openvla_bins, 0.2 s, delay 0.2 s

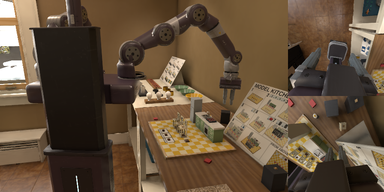R 425 29 1042, 1 96 28, 96 8 -28, 20. L -305 -49 1371, 2 96 28, 100 1 -9, 94. Base. Camera 493, -2 -96 -28

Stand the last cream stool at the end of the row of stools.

137 137 140 128 135 130 55 128 128 128 128 128 128 255 128 128 128
